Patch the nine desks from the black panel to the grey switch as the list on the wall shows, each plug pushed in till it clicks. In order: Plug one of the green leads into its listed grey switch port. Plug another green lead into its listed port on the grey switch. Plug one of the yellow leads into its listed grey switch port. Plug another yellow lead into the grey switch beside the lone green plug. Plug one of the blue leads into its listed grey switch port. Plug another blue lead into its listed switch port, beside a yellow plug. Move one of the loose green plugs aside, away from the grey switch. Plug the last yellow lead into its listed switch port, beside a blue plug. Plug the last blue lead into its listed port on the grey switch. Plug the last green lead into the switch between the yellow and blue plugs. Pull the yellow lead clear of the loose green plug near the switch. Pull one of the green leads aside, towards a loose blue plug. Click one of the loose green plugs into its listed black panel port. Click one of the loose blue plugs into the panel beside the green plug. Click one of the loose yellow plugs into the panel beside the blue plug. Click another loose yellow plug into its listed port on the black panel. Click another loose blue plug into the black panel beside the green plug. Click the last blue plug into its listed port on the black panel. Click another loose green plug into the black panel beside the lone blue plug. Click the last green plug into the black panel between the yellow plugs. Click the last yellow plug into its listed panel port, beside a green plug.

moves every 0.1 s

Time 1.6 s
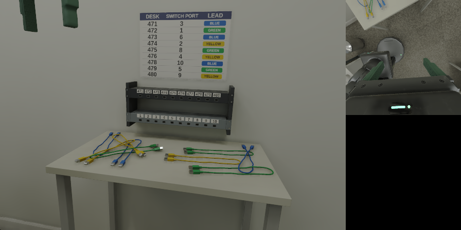C512 R447484348500600500586500449110e355414342

hold
B501498500
B503492500
B506483500
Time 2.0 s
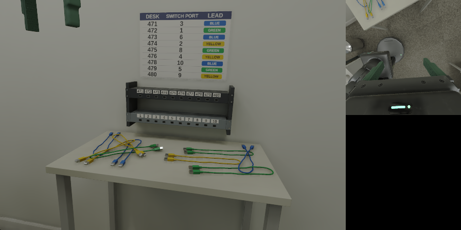C512 R449484348500600500586500449110e357414342

R502500500 B510474500
B513466500
B516459500
B518453500
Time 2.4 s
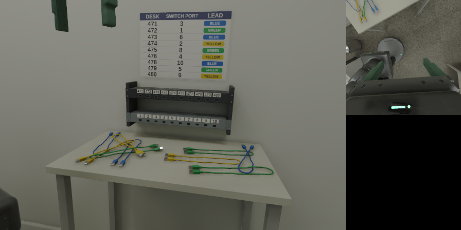C512 R466484345500600500586500449110e372414340

B520448500
B521443500
B522440500
B524437500
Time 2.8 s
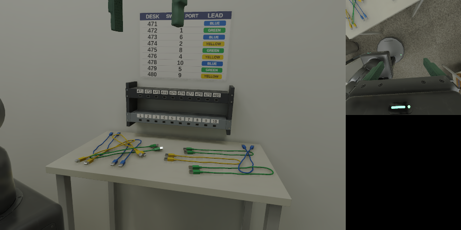C512 R493484340500600500586500449110e398414335

B524436499
B524436499
B524438500
B523440500
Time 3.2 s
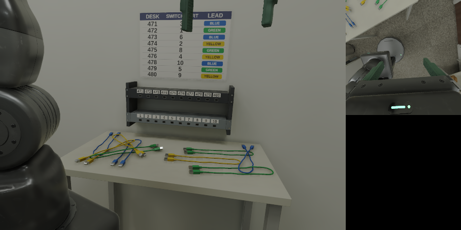C512 R523484335500600500586500449110e428414330

R499500501 B521443500
B520448500
B518453500
B515460500
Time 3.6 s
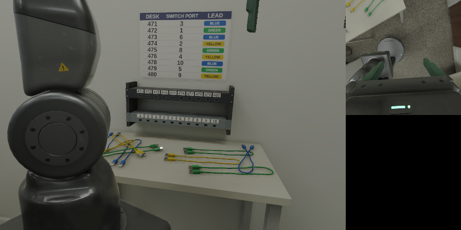C512 R547484331500600500586500449110e453414326

B512467500
B510474500
B507482500
B504491500
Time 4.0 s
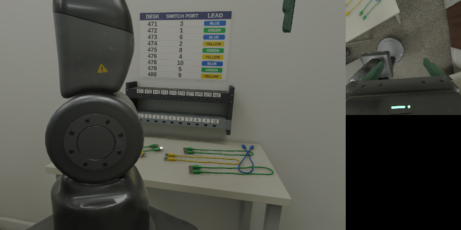C512 R558484329500600500586500449110e465414323

hold
hold
hold
hold
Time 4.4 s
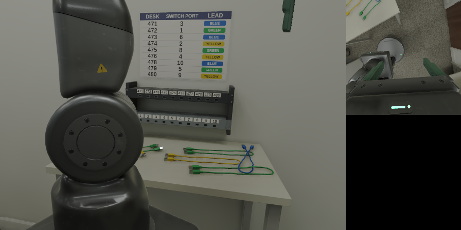C512 R557484329500600500586500449110e466414323

hold
hold
hold
R499501500
R500506500e500506500
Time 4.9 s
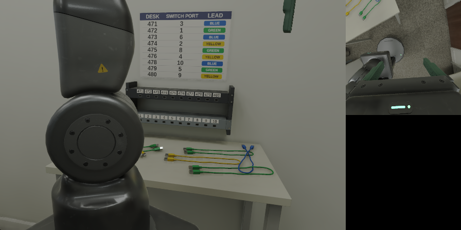C512 R557485329500600500586500449110e466414323

R500512501e500513500
R500517501e500519500
R499522500e500521500
R499527500e501521500
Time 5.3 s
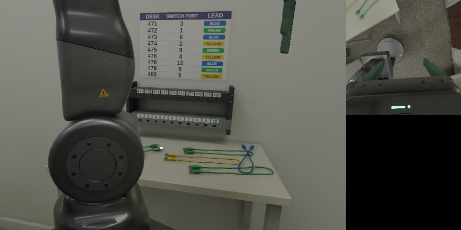C512 R557494329500600500586500449110e466421323

R499524501e500520500
R500520501e500520500
R500519500e500520500
R499520500e500520500
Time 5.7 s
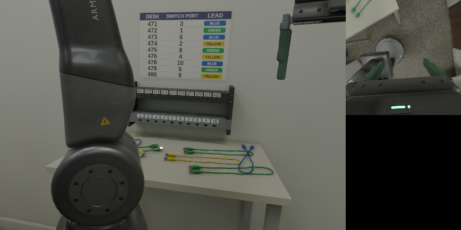C512 R557504329500600500586500449110e466430323

R499519500e500520500
R500518501e500520500
R500519501e500520500
R499520500e500520500
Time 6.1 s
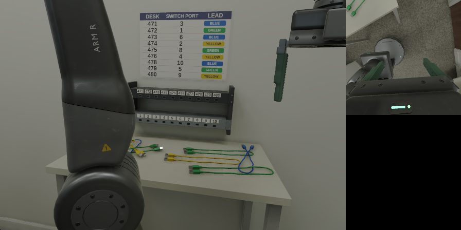C512 R557512329500600500586500449110e466439323

R499520500e500520500
R500519500e500520500
R500519501e500520500
R499518501e500520500
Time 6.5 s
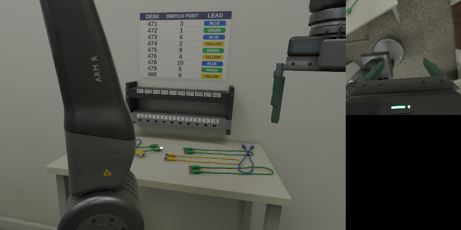C512 R557521329500600500586500449110e466448323

R499515500e499520500
R500508500e499514500
hold
hold
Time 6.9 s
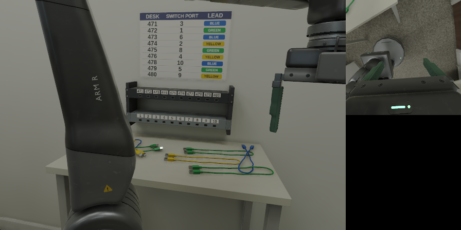C512 R557524329500600500586500449110e466454323

hold
hold
R498503507501497500500
R496505515501493499491
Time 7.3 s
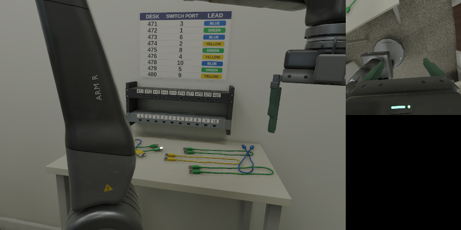C512 R557525331500600501588500452110e466454323

R494509526502487498500
R491512537504482498481
R489515548505478497500
R487517554506475497491
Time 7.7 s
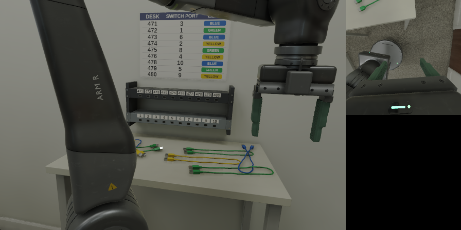C512 R553531349503600507598499479083e464454321

R486518556506473498500
R487518557507473499491
R486518557507473499500
R486518557507473500490
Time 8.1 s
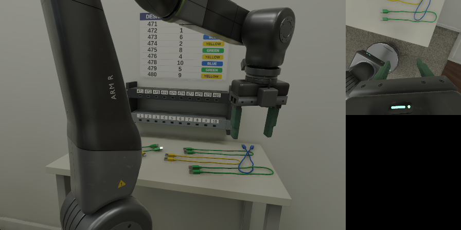C512 R547538373500599516598497520064e469454320

R485517556507472501500
R485517556507472501491
R485518556507473502500
R484518556507473503491
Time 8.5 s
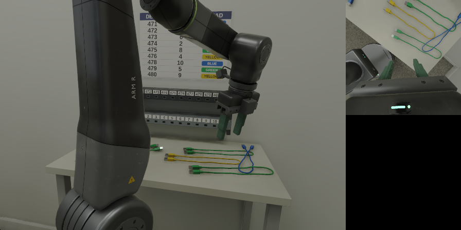C512 R541546398489597523581495558046e479454329

R485517556507473503500
R484517555506472504491
R484518554506472505500
R484518554505473505491
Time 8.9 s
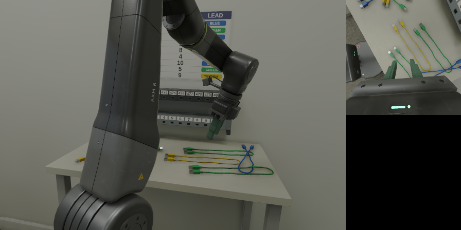C512 R534554422473593523551493586028e490456347

R485517553505473505500
R485518551504473506494
R486520547503476506500
R487522541503480505500
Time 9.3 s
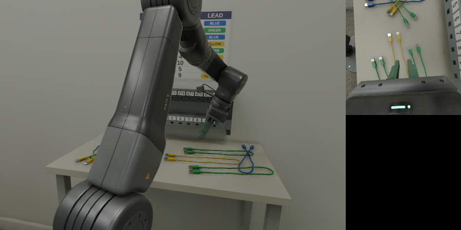C512 R528563444458590514516492598021e500465369

R490521531502484503500
R493519522501489502500
R495515514501493502500
R497509508501496501500
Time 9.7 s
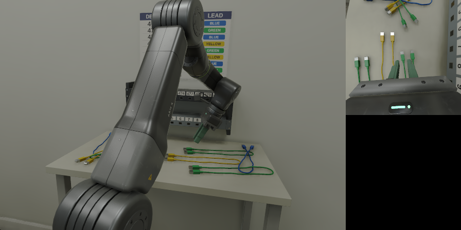C512 R525571453453588508500491600021e503473382

R499504503
hold
R500499499
hold
hold
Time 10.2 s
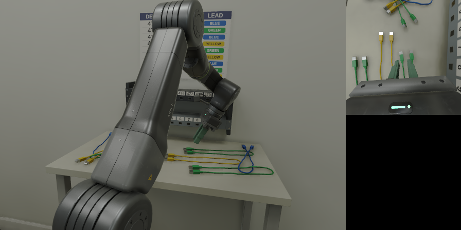C512 R525571454453588509500490600021e504474383

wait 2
R500499498
hold
R499499499
hold
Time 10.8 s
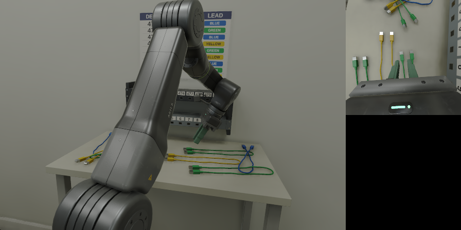C512 R525571454453588509500490600021e504474383

hold
R497502499
R494507499
R491513499500499501500
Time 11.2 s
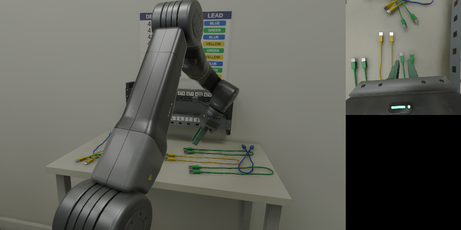C512 R523573454453588508500490600021e503474383

R490518498
R493519498
R496516499
R498512499
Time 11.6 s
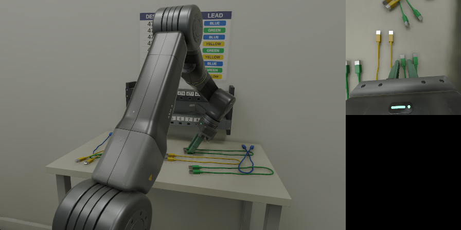C512 R521581453452588508499491600021e503476386

R499507500
R500503500
hold
R500499499
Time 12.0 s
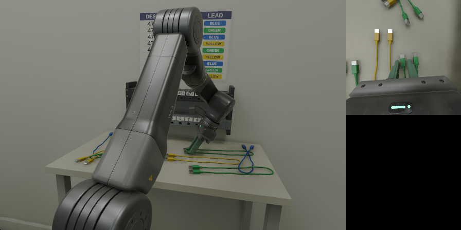C512 R521583453452588508499490600021e504477387

R499499499501500500479
hold
R500499499
hold
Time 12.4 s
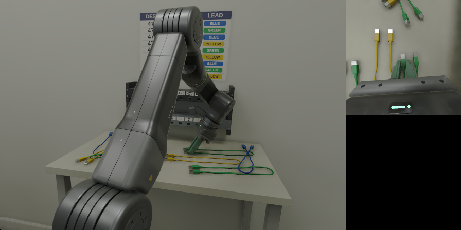C512 R521583453452588509499490599013e504477386

hold
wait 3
R500495499500501500500
R500488499499503500500
R499477495499508500500
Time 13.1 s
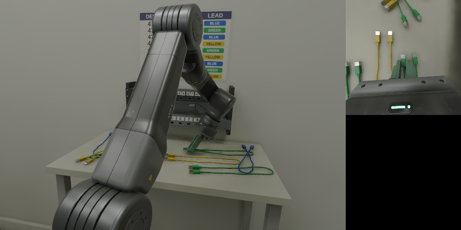C512 R521579453453588510503491600013e503476385

R498469491499514500500
R497462487499523500500
R498460485498530500500
R500466489498535501500
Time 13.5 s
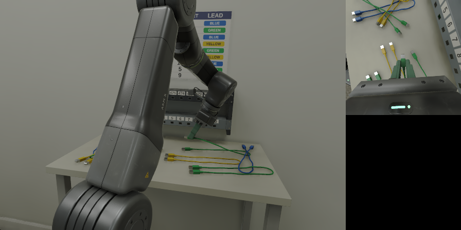C512 R520563448459588525540493591013e497465370

R501475496498538501500
R503484504498539501500
R504490509498540501500
R505494512499540502500
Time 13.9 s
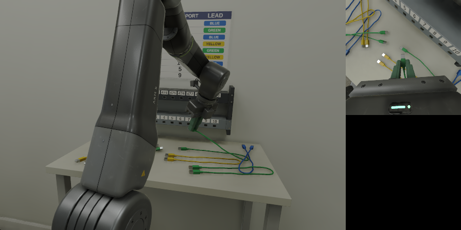C512 R522557450478588542585496552013e490460359

R506494512499540502500
R506494512500538502500
R505496513500535502500
R505500517500529502500
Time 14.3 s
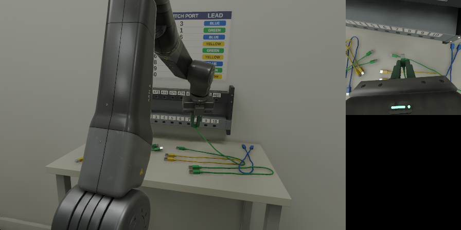C512 R524555456501588547600499500013e485458357

R506505520500521501500
R506508521500513501500
R504509519500507501500
R503507514501504500500
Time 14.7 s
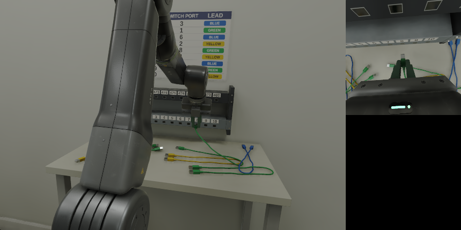C512 R527559465508589546598500483013e486461365

R502504508
R501501503500501500500
hold
R499499499
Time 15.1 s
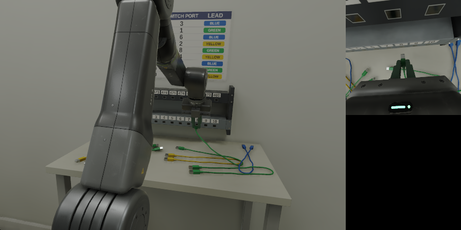C512 R527560467509588546598500481013e486462367

hold
hold
hold
R501499501
R501498504
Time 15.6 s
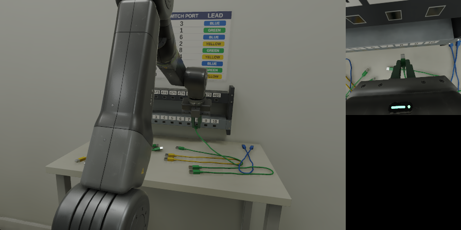C512 R527560468509588546598500481013e486463368

R501498506
R500498505
R500499503
hold
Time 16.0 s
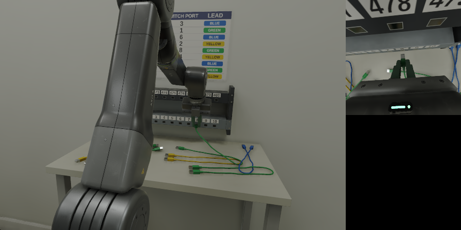C512 R527559470509588546598500481013e487463369

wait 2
R500499500
R500500502
R500500504
R501499504
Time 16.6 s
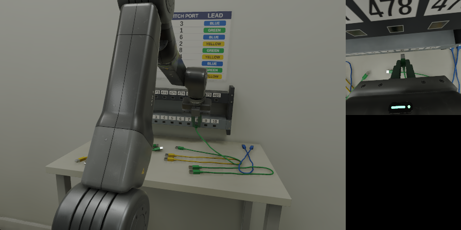C512 R528560471509588546598500481013e487464371

R501498504
R501499504
R501499505
R501499505
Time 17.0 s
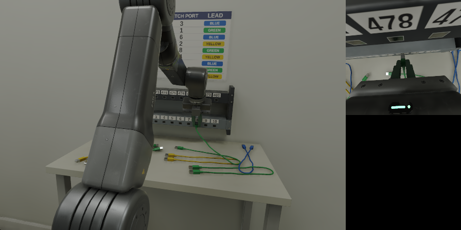C512 R528560473509589545598500481013e487465372

R500498506
R501499508
R501499510
R502499512
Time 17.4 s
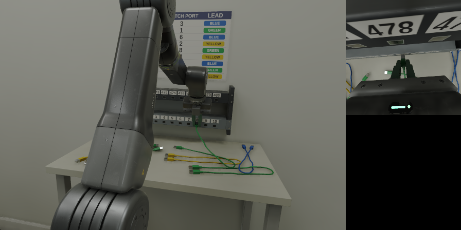C512 R528559474508589544598500481013e488465374

R502499513503500499500
R502499511
R502499511
hold
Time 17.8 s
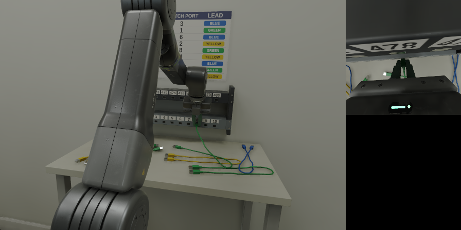C512 R529560476509589544598500481012e488466375

hold
hold
R500499504
R500499501503500500510
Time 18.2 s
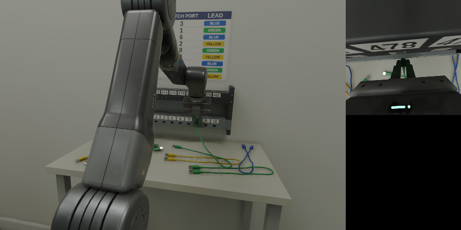C512 R529560476509589545598500481012e488466375

R500499500502500500508
hold
hold
hold
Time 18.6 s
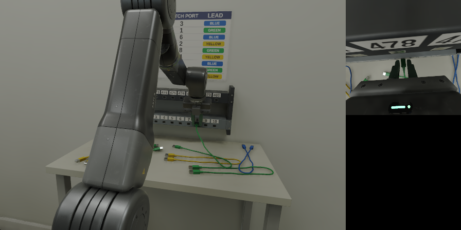C512 R529560476509589546598500481020e488466375

hold
hold
hold
hold
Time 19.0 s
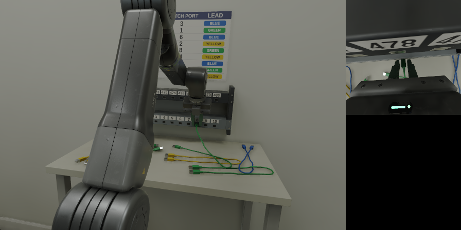C512 R529560476509588546598500481020e488466374

R499496497
R499492493
R498486487500501500500
R496482480500502500500
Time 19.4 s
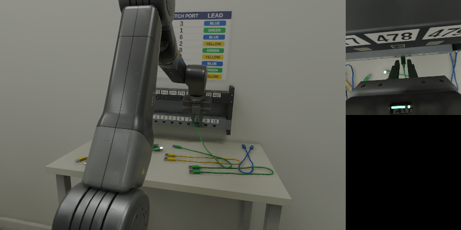C512 R528556473509588546598500480020e487464371

R490482472496505501500
R482485466491509502500
R472491465485513504500
R462498468480515507500
